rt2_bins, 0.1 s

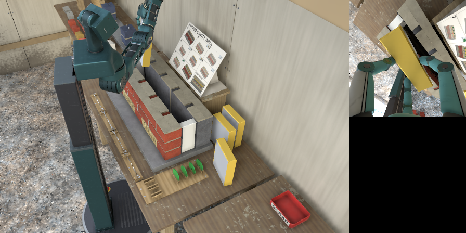R 314 539 1292, -12 2 -99, 55 -83 -9, 60, tips 0 -38 152, 33 19 154, -34 19 153. Base. Camera 79 -1233 2245, 17 71 -68, 97 -23 0

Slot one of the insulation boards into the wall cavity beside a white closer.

0 126 130 125 128 124 131 176 128 128 128 128 128 128 128 128 128 128 128 128
